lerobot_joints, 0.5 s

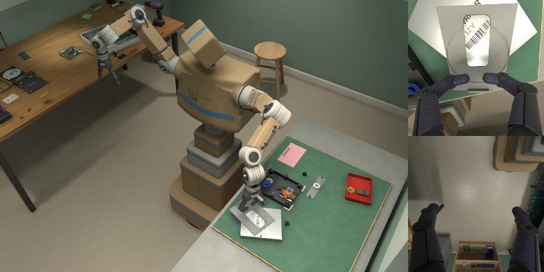R joints -3 146 9 97 -78 55 21, 310 -469 267, 0 0 -100, 0 100 0, 126, tips 0 -74 146, 0 74 147. L joints -43 141 15 81 -52 39 -72, 426 493 73, -1 -1 -100, 97 -25 -1, 20, tips 0 19 130, 0 -18 130. Torso joints 391. Base. Camera 1236 888 1386, -56 -44 -70, -60 80 -2
{"right_j1.pos": -2.6, "right_j2.pos": 146.4, "right_j3.pos": 8.8, "right_j4.pos": 96.9, "right_j5.pos": -78.0, "right_j6.pos": 55.1, "right_j7.pos": 21.0, "right_grip.pos": 100, "right_thumb_x.pos": 0.0, "right_thumb_y.pos": -74.4, "right_thumb_z.pos": 146.1, "right_index_x.pos": 0.0, "right_index_y.pos": 73.6, "right_index_z.pos": 146.7, "left_j1.pos": -42.8, "left_j2.pos": 140.8, "left_j3.pos": 15.2, "left_j4.pos": 80.7, "left_j5.pos": -51.9, "left_j6.pos": 39.3, "left_j7.pos": -72.0, "left_grip.pos": 16, "left_thumb_x.pos": 0.0, "left_thumb_y.pos": 18.6, "left_thumb_z.pos": 130.0, "left_index_x.pos": 0.0, "left_index_y.pos": -17.9, "left_index_z.pos": 130.3, "t1.pos": 391.2, "forward.pos": 0.0, "left.pos": 0.0, "turn_left.pos": 0.0}

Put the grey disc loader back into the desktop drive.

{"right_j1.pos": -2.7, "right_j2.pos": 146.4, "right_j3.pos": 8.8, "right_j4.pos": 96.8, "right_j5.pos": -78.0, "right_j6.pos": 55.1, "right_j7.pos": 21.0, "right_grip.pos": 100, "right_thumb_x.pos": 0.0, "right_thumb_y.pos": -74.4, "right_thumb_z.pos": 146.1, "right_index_x.pos": 0.0, "right_index_y.pos": 73.6, "right_index_z.pos": 146.8, "left_j1.pos": -43.1, "left_j2.pos": 140.7, "left_j3.pos": 15.7, "left_j4.pos": 80.5, "left_j5.pos": -51.6, "left_j6.pos": 38.3, "left_j7.pos": -72.4, "left_grip.pos": 16, "left_thumb_x.pos": 0.0, "left_thumb_y.pos": 18.5, "left_thumb_z.pos": 130.0, "left_index_x.pos": 0.0, "left_index_y.pos": -17.3, "left_index_z.pos": 130.7, "t1.pos": 391.4, "forward.pos": -0.1, "left.pos": 0.0, "turn_left.pos": 0.0}
